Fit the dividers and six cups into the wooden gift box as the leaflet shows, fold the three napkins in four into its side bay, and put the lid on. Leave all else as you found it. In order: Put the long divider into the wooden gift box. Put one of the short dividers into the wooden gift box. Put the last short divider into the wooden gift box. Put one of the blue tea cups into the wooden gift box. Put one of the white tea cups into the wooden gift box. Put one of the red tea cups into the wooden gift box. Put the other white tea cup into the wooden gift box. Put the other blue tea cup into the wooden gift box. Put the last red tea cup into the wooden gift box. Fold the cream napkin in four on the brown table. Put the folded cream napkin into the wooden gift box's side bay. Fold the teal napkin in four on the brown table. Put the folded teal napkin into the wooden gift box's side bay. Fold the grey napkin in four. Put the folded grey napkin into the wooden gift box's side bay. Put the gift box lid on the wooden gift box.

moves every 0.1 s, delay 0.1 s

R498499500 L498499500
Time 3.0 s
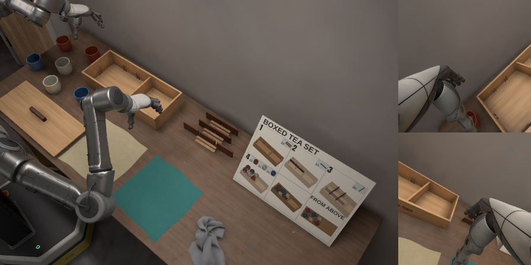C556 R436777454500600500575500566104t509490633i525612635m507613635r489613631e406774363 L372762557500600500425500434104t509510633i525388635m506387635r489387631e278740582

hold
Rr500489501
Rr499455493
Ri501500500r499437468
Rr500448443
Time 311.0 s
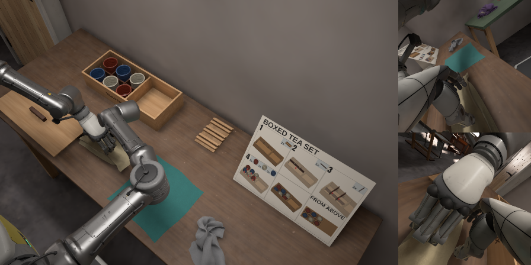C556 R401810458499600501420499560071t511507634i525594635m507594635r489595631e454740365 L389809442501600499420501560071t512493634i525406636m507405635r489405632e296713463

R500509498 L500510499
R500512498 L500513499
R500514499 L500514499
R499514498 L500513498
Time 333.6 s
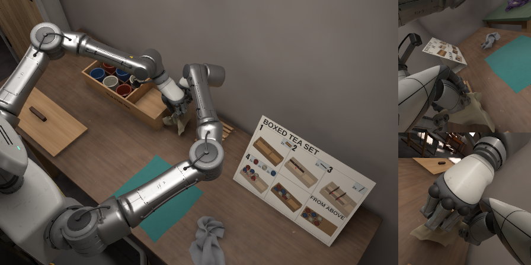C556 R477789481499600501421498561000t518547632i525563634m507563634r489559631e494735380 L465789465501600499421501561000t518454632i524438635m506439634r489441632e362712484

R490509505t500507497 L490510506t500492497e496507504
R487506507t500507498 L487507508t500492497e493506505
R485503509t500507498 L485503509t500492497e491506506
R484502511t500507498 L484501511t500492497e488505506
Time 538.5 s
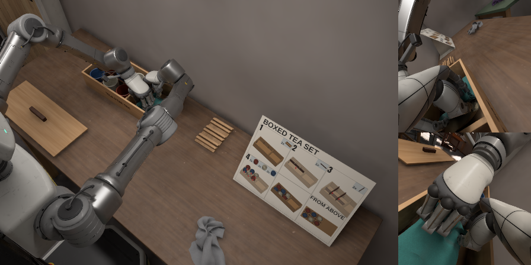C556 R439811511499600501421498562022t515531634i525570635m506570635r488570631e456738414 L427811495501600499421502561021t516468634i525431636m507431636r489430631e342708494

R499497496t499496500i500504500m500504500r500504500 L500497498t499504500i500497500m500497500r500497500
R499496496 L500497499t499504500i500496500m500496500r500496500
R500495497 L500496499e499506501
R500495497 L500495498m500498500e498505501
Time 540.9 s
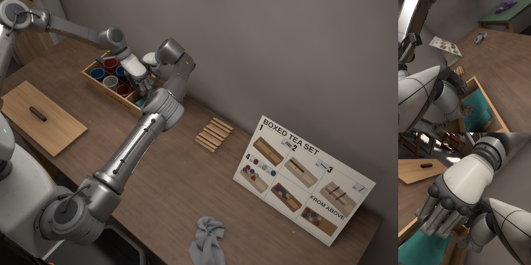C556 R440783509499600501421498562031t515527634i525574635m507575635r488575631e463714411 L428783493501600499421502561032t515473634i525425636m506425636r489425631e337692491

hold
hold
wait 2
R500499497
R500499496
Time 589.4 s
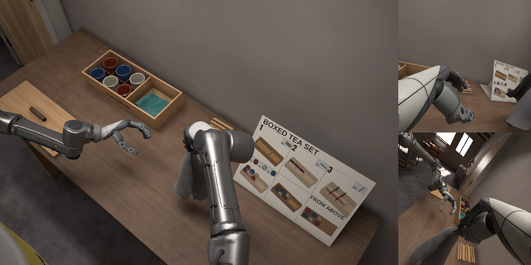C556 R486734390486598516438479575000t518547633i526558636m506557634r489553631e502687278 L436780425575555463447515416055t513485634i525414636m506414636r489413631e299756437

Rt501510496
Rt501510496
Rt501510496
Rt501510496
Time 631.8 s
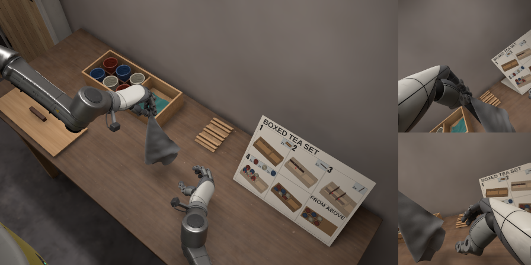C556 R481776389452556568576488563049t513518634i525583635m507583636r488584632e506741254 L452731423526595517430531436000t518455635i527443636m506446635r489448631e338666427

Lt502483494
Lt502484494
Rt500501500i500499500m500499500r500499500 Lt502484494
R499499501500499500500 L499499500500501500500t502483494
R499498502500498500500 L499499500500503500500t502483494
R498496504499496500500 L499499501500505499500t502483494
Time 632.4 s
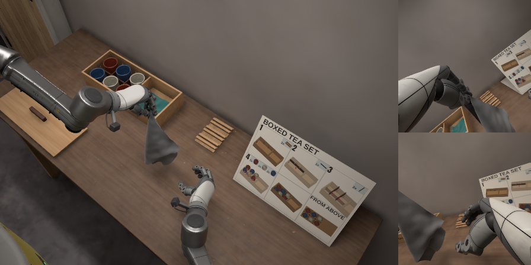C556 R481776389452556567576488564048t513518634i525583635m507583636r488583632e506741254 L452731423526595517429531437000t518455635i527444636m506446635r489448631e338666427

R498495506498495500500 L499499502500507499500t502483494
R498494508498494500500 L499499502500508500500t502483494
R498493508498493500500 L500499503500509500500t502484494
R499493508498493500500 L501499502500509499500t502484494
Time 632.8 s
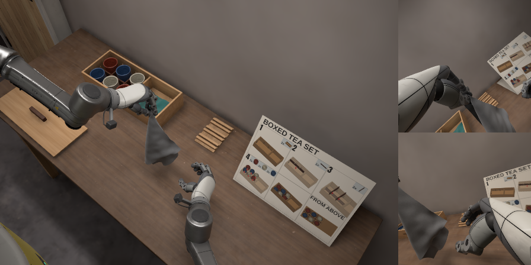C556 R480775392446557562570490570048t513519634i525582635m507582636r488583632e507735258 L452731424528595514423531445000t518455635i527443636m506446635r489448631e335668429

R499493508498493500500 L500499502500509499500t502483494
R498493508497492499500 L500499502499509500500t502483494
R498493508497492499500 L500499502499509500500t502483494e496502501
R499493508498493500500 L500499502500509500500t502484494
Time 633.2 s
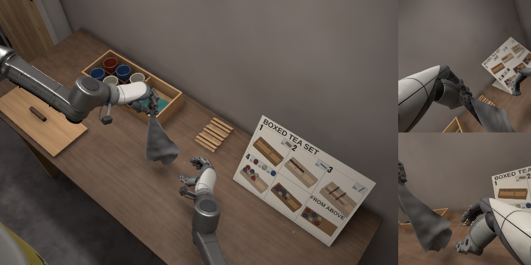C556 R480772395440560553561493579048t513519634i525582635m507582636r488583632e509726264 L453731425530595510416531456000t518455635i527444636m506446635r489448631e332670430

R499493508498493500500 L500499501500509500500t502484494
R499493509498493500500 L501499502500509500500t502483494
R499494509497493500500 L501499503500509499500t502484494
R498494508497493499500 L500499502499509499500t502484494
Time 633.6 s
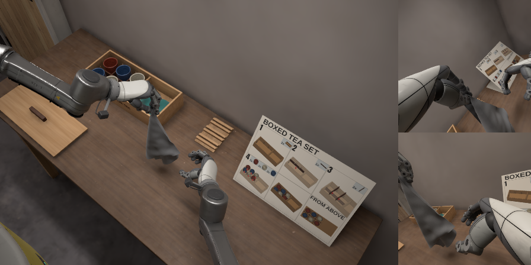C556 R480770399434560544553496585048t513519634i525582635m507582636r488583632e509718271 L454731426530595506410531468000t518455635i527444636m506446635r489448631e330670431

R498493508498493499500 L500499502499509500500t502484494
R498493508498493500500 L500499501500510500500t502484494
R499493508498493500500 L501499501500510500500t502484494
R499494508498493499500 L501499502500509500500t502484494
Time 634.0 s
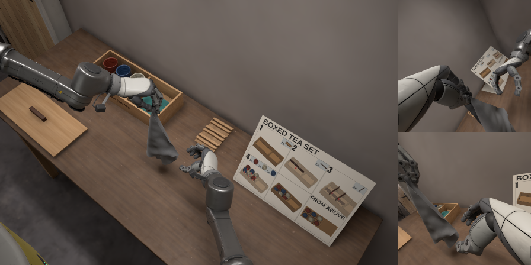C556 R479768402429562535543498590048t513519634i525582635m507582636r488583632e508710279 L455731426531595501407531481000t518455635i527444636m506446635r489448631e329669430

R499494508497493499500 L501499502500509500500t502484494
R498494508497492500500 L500500501500509500500t502484494
R498493509498492500500e495492523 L500499501500509500500t502484494
R498493509498493500500e495495522 L502500500500509500500t502484494
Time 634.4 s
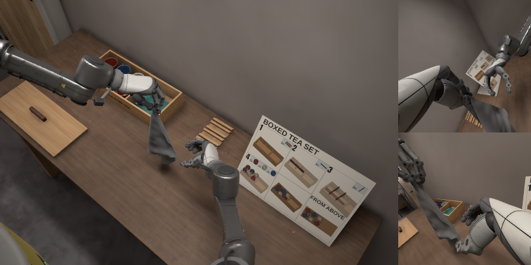C556 R479766405426563524532502595048t513519634i525582635m507582636r488583632e506704288 L456731427531595496405530494000t518455635i527444636m506446635r489448631e333662425

R499494508498493500500 L502499501500508499500t502484494e529468468
R499494507498493500500 L501497502501507499500t502484494e526477475
R498494507498494500500 L500498502501507500500t502484494e523487483
R498495506498495499500 L499499502500507501500t502484494e518496491
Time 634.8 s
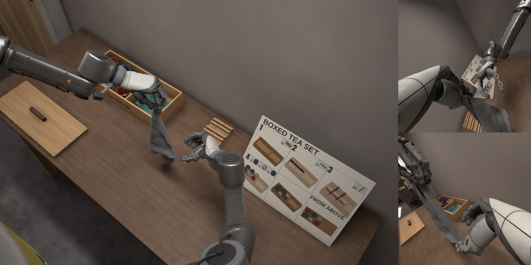C556 R479763409424563514522505597048t513519634i525582635m507582636r488583632e504701296 L457730428531595493405532506000t518455635i527444636m506446635r489448631e342652414

R498497504499496499500 L498500501500505501500t502484494
R498497503 Lt502484494
L499499498500501500500t502484494
R499499499500500500500 Lt502484494
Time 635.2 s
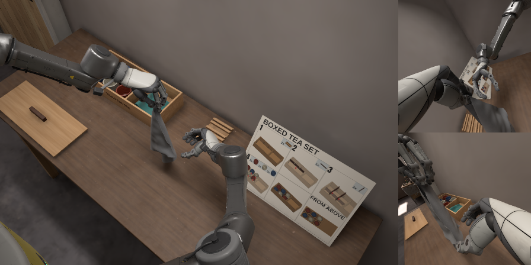C556 R479762411424564510517506598048t513519634i525582635m507582636r488583632e503701299 L457731429530595491406531512000t518455635i527444636m506446635r489448631e344651413

Lt502484494
L499500500t502484494
R498499499 Lt502484494
Lt502484494
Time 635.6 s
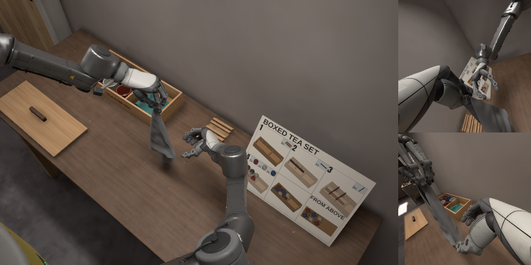C556 R478762410424564510517506598048t513519634i525582635m507582636r488583632e503701299 L457731428529595491406530512000t518455635i527444636m506446635r489448631e344651413

L499500499t502484494
Lt502484494
Lt502484494
L499499500t502484494
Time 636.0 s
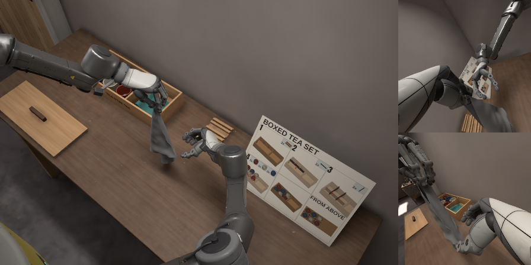C556 R478762410424564510517506598048t513519634i525582635m507582636r488583632e503701299 L457731428529595491406530512000t518455635i527444636m506446635r489448631e344652413

Lt502484494
Lt502484494
Lt502484494
Lt502484494
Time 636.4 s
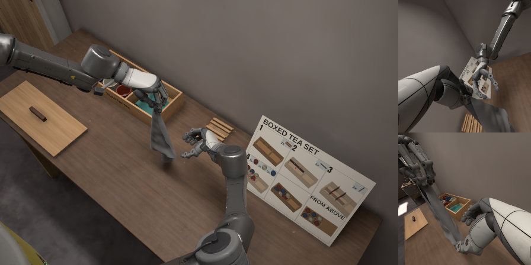C556 R478762410424564510517506598048t513519634i525582635m507582636r488583632e503701299 L457731429529595491406530512000t518455635i527444636m506446635r489448631e344652413

Lt502484494
Lt502484494
Lt502484494
Lt502484494
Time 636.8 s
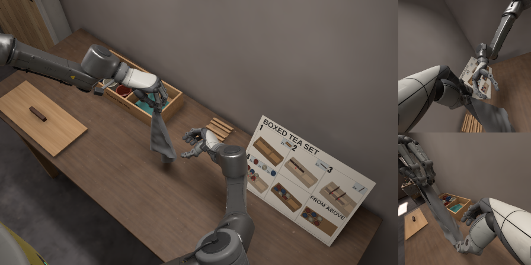C556 R478762410424564510517506598048t513519634i525582635m507582636r488583632e503701299 L457731429529595491406530512000t518455635i527444636m506446635r489448631e344652413

Lt502484494
Lt502484494
Lt502484494
Lt502484494
Lt502484494
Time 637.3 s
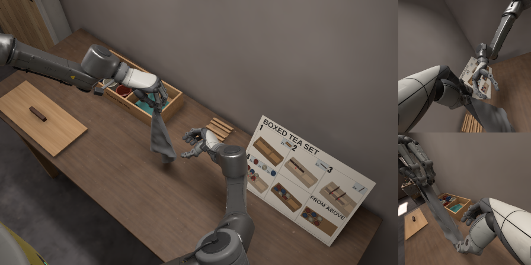C556 R478762410424564510517506598048t513519634i525582635m507582636r488583632e503701299 L457731429529595491406530512000t518455635i527444636m506446635r489448631e344652413

Lt502484494
Lt502484494
Lt502484494
Lt502484494
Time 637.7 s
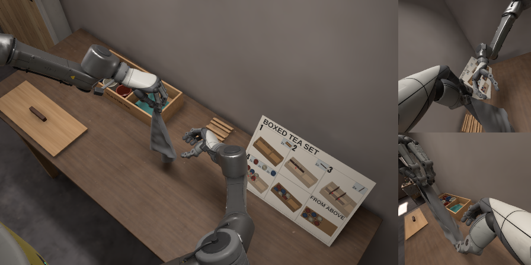C556 R478762410424564510517506598048t513519634i525582635m507582636r488583632e503701299 L457731429530595491406530512000t518455635i527444636m506446635r489448631e344652413

Lt502484494
Lt502484494
Lt502484494
Lt502484494
Lt502484494
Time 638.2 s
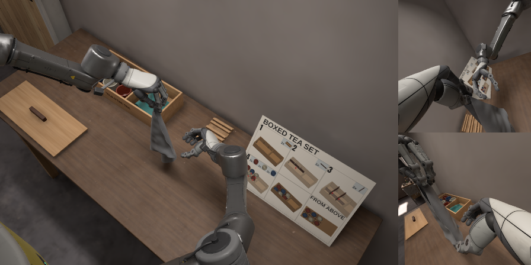C556 R478762410424564510517506598048t513519634i525582635m507582636r488583632e503701299 L457731429529595491406530512000t518455635i527444636m506446635r489448631e344652413

Lt502484494
Lt502484494
Lt502484494
Lt502484494
Lt502484494
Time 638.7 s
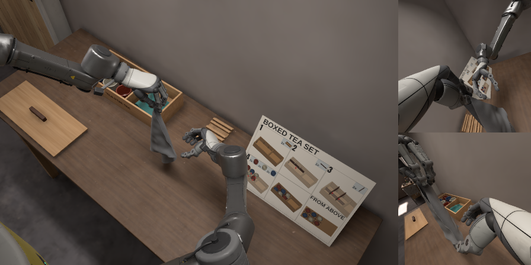C556 R478762410424564510517506598048t513519634i525582635m507582636r488583632e503701299 L457731429529595491406530512000t518455635i527444636m506446635r489448631e344652413

Lt502484494
Lt502484494
Lt502484494
Lt502484494
Lt502484494
Lt502484494
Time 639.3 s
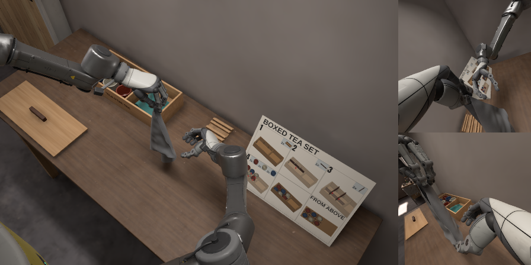C556 R478762410424564510517506598048t513519634i525582635m507582636r488583632e503701299 L457731429529595491406530512000t518455635i527444636m506446635r489448631e344652413

Lt502484494
Lt502484494
Lt502484494
Lt502484494
Lt502484494
Lt502484494
Lt502484494
Lt502484494
Rm500499500r500499500 Lt502484494
R498500499t501504500i500496500m500496500r500496500 Lt502484494
R496501499t501505500i500495500m500495500r500494500 Lt502484494
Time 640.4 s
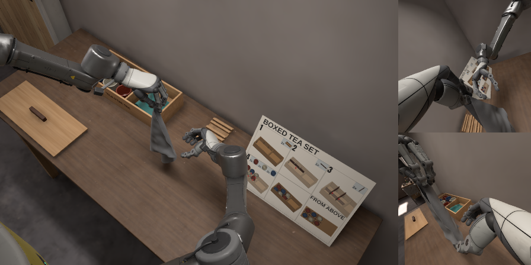C556 R478762410424564510517506598047t513519634i525582635m507582636r488582632e503701299 L457731429529595491406530512000t518455635i527444636m506446635r489448631e344652413

R493504499t501505500i500495500m500495500 Lt502484494
R491506500t500501500i500499500m500499500 Lt502484494
R489507499t500505499i500497499m500498499 Lt502484494
R487508499t500501500i500498500m500499500 Lt502484494
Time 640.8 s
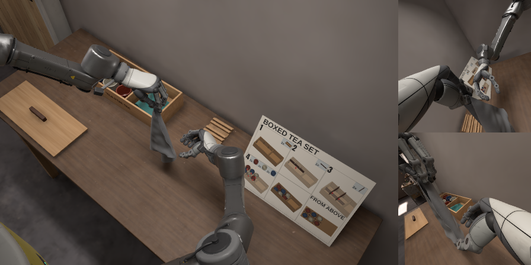C556 R476765410424564510517506598038t514523634i525577635m507577635r488577632e503702299 L457731429529595491406530512000t518455635i527444636m506446635r489448631e344652413

R487509499t500502500i500499500m500499500 Lt502484494
R487509499t500506499i500497500m500498500 Lt502484494
R487508500t500502500i500499500m500499500 Lt502484494
R487508500t500499500i500501500 Lt502484494
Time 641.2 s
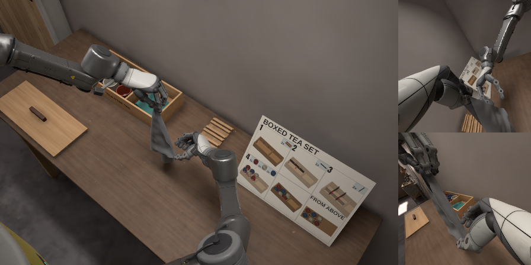C556 R471769410424564510517506598030t515528634i525574635m507575635r488577632e503704299 L457731429529595491406530512000t518455635i527444636m506446635r489448631e344652413

R487509500m500501500 Lt502484494
R488509501 Lt502484494
R488508501 Lt502484494
R488508500 Lt502484494
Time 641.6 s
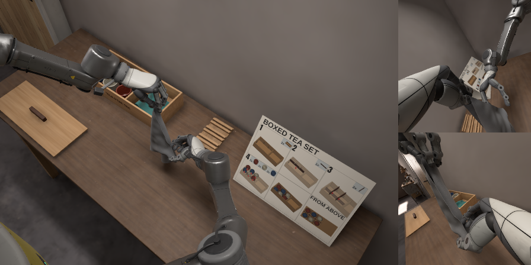C556 R465773411424564509517506598034t515526634i525576635m507576635r488577632e504707300 L457731429529595491406530512000t518455635i527444636m506446635r489448631e344652413

R490506500 Lt502484494
R493504500 Lt502484494
R496502500 Lt502484494
Lt502484494
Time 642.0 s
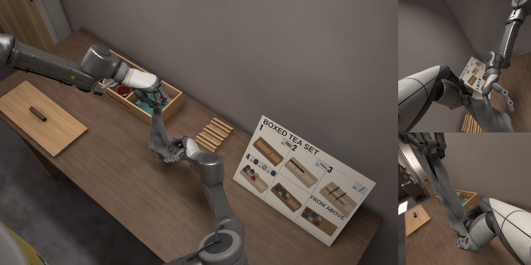C556 R462776411424564509517506598034t515526634i525576635m507576635r488577632e504709301 L457731429529595491406530512000t518455635i527444636m506446635r489448631e344652413

R499499499 Lt502484494
Lt502484494
Lt502484494
Lt502484494
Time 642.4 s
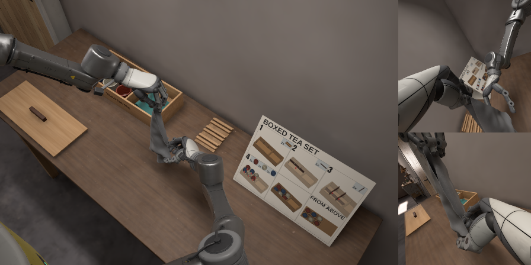C556 R462776411424564510517506598034t515526634i525576635m507576635r488577632e504709301 L457731429530595491406530512000t518455635i527444636m506446635r489448631e344652413

Lt502484494
Lt502484494
Lt502484494
R499499499 Lt502484494
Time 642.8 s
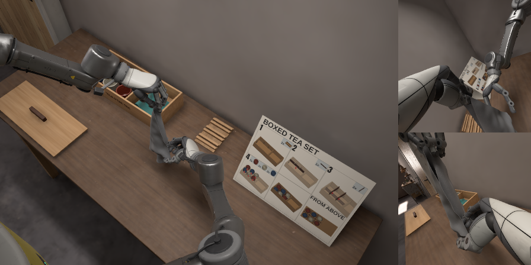C556 R462776411424564510517506598034t515526634i525576635m507576635r488577632e504709301 L457731429530595491406530512000t518455635i527444636m506446635r489448631e344652413

Lt502484494
Lt502484494
Lt502484494
Lt502484494
Lt502484494
Lt502484494
Lt502484494
Lt502484494
Lt502484494
Lt502484494
Rt500502500i500498500m500497500r500497500 Lt502484494
Ri500499500m500499500r500495500 Lt502484494
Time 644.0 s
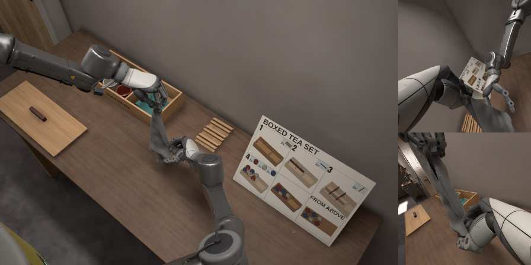C556 R462776411424564510517506598033t515526634i525576635m507575635r489576632e504709301 L457731429530595491406530512000t518455635i527444636m506446635r489448631e344652413

R499499500t500506499i500497500m500499500r500495500 Lt502484494
R499499501t500501500i500499500m500498500r500498500 Lt502484494
Rt500503500i500496500m500495500r500496500 Lt502484494
R499500500t500502501i500496500r500496500 Lt502484494
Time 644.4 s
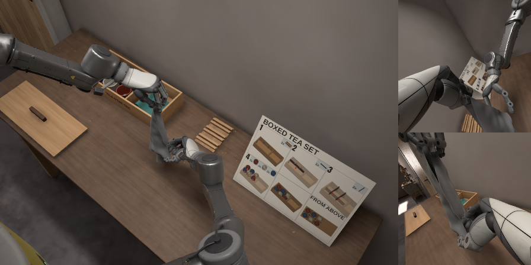C556 R462776412424564510517506598027t515530634i525573635m507572635r489571632e504709301 L457731429530595491406530512000t518455635i527444636m506446635r489448631e344652413

R499500500i500496500m500495500r500494500 Lt502484494
R499499501t500503500i500496500m500495500 Lt502484494
Rt501504500i500496500m500495500r500495500 Lt502484494
R499499500t501505500i500496500m500495500 Lt502484494
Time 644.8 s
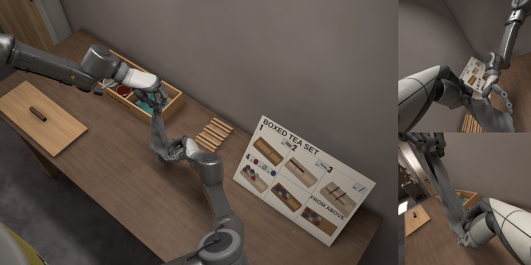C556 R462776412424564510517506598017t516533634i525567635m507566635r489565632e503709302 L457731429530595491406530512000t518455635i527444636m506446635r489448631e344652413

R499499500i500496500m500495500r500496500 Lt502484494
Rt501504500i500496500m500495500r500494500 Lt502484494
Rt501504500i500495500m500495500r500494500 Lt502484494
Rt501504500i500495500m500495500r500494499 Lt502484494
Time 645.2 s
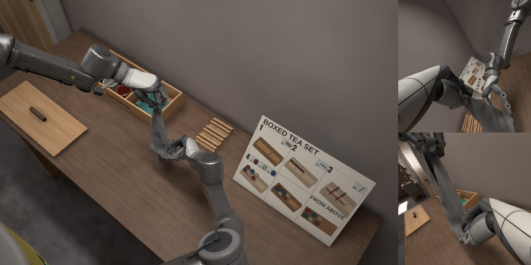C556 R462776412424564510517506598004t517539634i525561635m507559635r489557632e503709302 L457731429530595491406530512000t518455635i527444636m506446635r489448631e344652413

Rt501504500i500495500m500495500r500494499 Lt502484494
Rt501504500i500495500m500495500r500495500 Lt502484494
Rt501504500i500495500m500495500 Lt502484494
Rt501505500i500495499 Lt502484494
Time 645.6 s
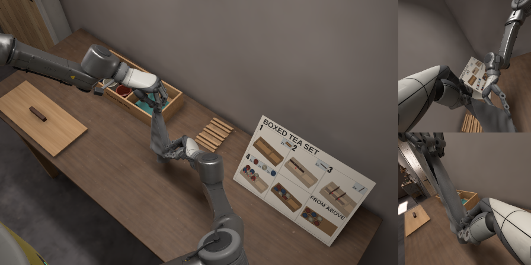C556 R462776412424564510517506598000t517542635i525557636m507554636r489552632e503709302 L457731429530595491406530512000t518455635i527444636m506446635r489448631e344652413

Rt501506500i500494499 Lt502484494
Rt501505499i499496499 Lt502484494
Rt501509497i498495498m499495497 Lt502484494
Rt502515494i497492497m499493496 Lt502484494
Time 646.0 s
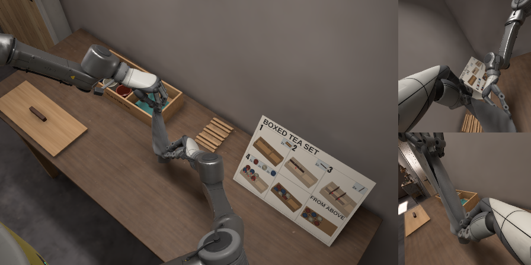C556 R462776412424564510517506598000t517542636i525554636m507554637r489551632e503709302 L457731429530595491406530512000t518455635i527444636m506446635r489448631e344652413

Rt502519493i497491496m499492496 Lt502484494
Rt502518494 Lt502484494
Rt502518494 Lt502484494
Rt502517494 Lt502484494
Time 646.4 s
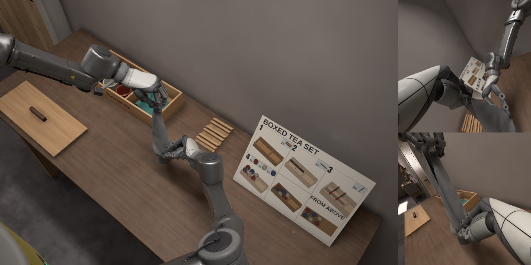C556 R462776412424564510517506598000t517544635i524554636m506553636r489551632e503709302 L457731429530595491406530512000t518455635i527444636m506446635r489448631e344652413

Rt502517494 Lt502484494
Rt502517494 Lt502484494
Rt502517494 Lt502484494
Rt502517494 Lt502484494
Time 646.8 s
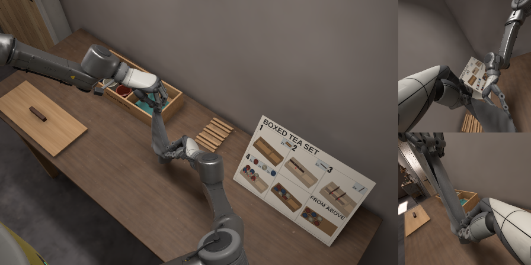C556 R462776412424564510517506598000t517544635i524554636m506553636r489551632e503709302 L457731429530595491406530512000t518455635i527444636m506446635r489448631e344652413

Rt502517494 Lt502484494
Rt502517494 Lt502484494
Rt502517494 Lt502484494
Rt502517494 Lt502484494
R500499499t502517494 Lt502484494
R500498496499501498500t502517494 L497499498500499500500t502484494e499504505
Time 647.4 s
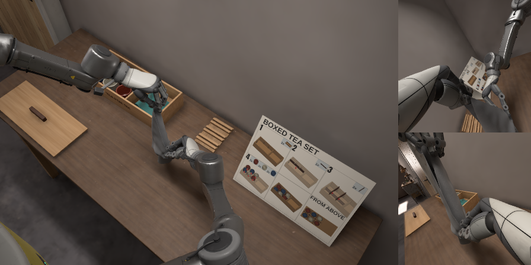C556 R462776412424564510517506598000t517544635i524555636m506553636r489551632e503709302 L457731429530595491406530512000t518455635i527444636m506446635r489448631e344652413

R501496493499501497500t502517494 L496499496500497500500t502484494e495504506
R501495492499501496500t502517494 L494499496500496501500t502484494e495502504
R502495490499502496500t502517494 L494499496500496501500t502484494e497501502
R502494490499502496500t502516494 L494499496500495501500t502484494e496501502
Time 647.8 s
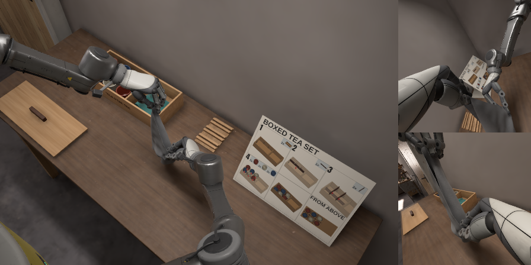C556 R464774409428568511521507598000t517544635i524555636m506553636r489551632e503705299 L455731427529595492405529507000t518455635i527444636m506446635r489448631e340652415

R502494489499502495500t502516494 L494500495500494502500t502484494e495502502
R502493488499503494500t502517494 L493500494500494502500t502484494e494503504
R502492487498503494500t502517494 L492500495500494501500t502484494
R502491487498503493500t502517494 L492500494500494502500t502484494
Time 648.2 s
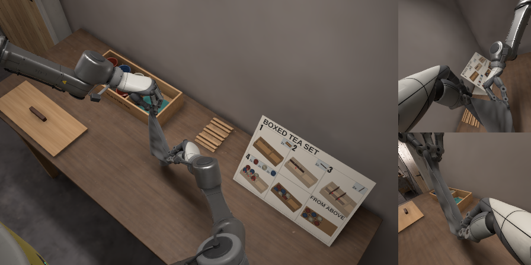C556 R465772404433574512525507597000t517544635i524555636m506553636r489551632e503697295 L453731426527596495404527499000t518455635i527444636m506446635r489448631e335654418

R502491487498503493500t502517494 L491501494500493502500t502484494
R503491486498503493500t502517494 L491500493500493502500t502484494
R503491486498503493500t502516494 L490502494500492502500t502484494
R502490486498503492500t502516494 L491502493500492502500t502484494
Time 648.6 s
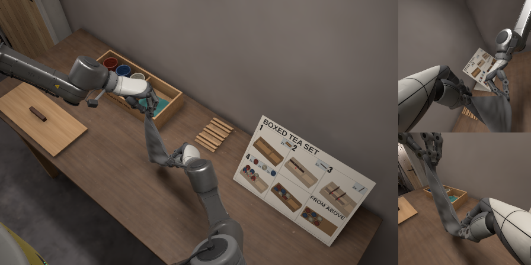C556 R467769399442580513530506595000t517544635i524555636m506553636r489551632e500687291 L449732424525597497404524488000t518455635i527444636m506446635r489448631e329658422

R502489486497503492500t502516494 L490503493499492502500t502484494
R502488486497504491500t502517494 L490503492499492503500t502484494
R501488487497504491500t502517494 L490503493500492503500t502484494
R500488487498504491500t502516494 L490503493500491502500t502484494
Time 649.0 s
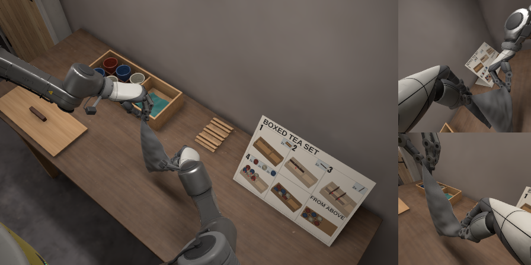C556 R468765393453587514537505593000t517544635i524555636m506553636r489551632e494673289 L445733421521598499405520476000t518455635i527444636m506446635r489448631e327659423

R500489488498504491500t502516494 L490505493500491502500t502484494
R499488490498503492500t502516494 L491506493500492503500t502484494
R499489491497503492500t502516494e485479499 L491506493500492503500t502484494
R499491490497504492500t502517494 L491507493500492502500t502484494
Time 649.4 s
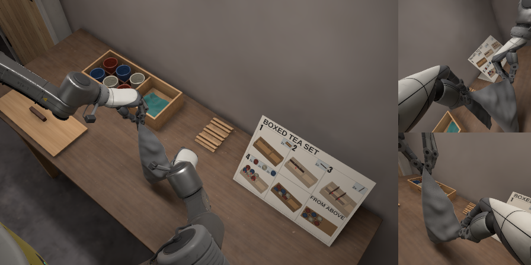C556 R469760388466593513543503590000t517544635i524555636m506553636r489551632e487663287 L441736418517598502409517462000t518455635i527444636m506446635r489448631e326659423

R499493486496504491500t502516494e487483498 L490508492500492502500t502484494
R497491490497504491500t502516494e488485500 L490508493500491503500t502484494
R497492491497504491500t502516494e489487501 L491509494500491503500t502484494
R496492492498504491500t502516494e489488503 L491510494500492503500t502484494
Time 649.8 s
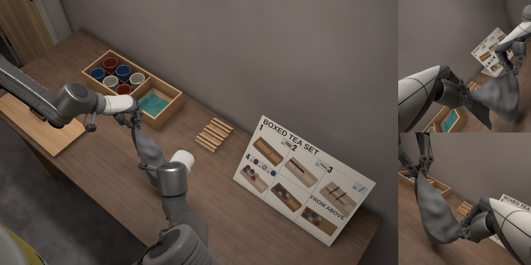C556 R469757384479597511549501587000t517544635i524555636m506553636r489551632e482656285 L437741416513599504414513450000t518455635i527444636m506446635r489448631e328659423

R496492493498503492500t502516494e488488504 L491510494500493502500t502484494
R496494494498503493500t502516494e488489505 L492509494500493502500t502484494
R496495494498503493500t502516494e489491506 L492510494500493502500t502484494
R496495494498503493500t502516494e491492505 L492510494500493502500t502484494
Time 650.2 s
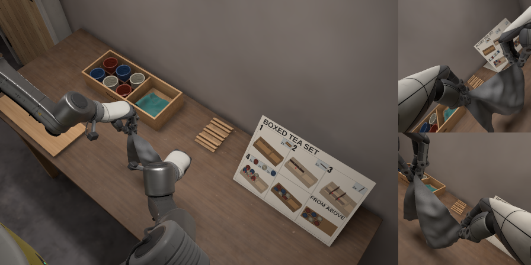C556 R468754381490599510553497585000t517545635i524555636m506553636r489551632e478651285 L433745414510599505420511441000t518455635i527444636m506446635r489448631e331659422

R497495494498503493500t502516494e493494505 L493510494500493502500t502484494
R497496495498503494500t502516494e495496505 L494509495500494502500t502484494
R497496495498503495500t502516494e496497505 L494509495500495502500t502484494
R497497496499502495500t502516494e497498505 L494508496500495502500t502484494
